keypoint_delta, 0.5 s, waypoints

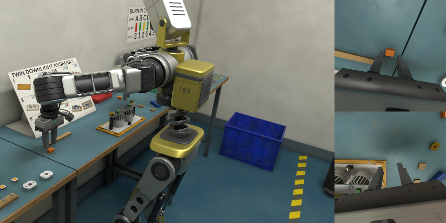R -146 624 1634, 0 100 0, 19 0 98, 37. L -393 670 1132, 0 100 0, -38 0 -93, 34. Base. Camera 713, 5 38 92, 99 -13 0

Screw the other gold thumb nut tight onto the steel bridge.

R520531627540501508458500493 L500500500 B500500500
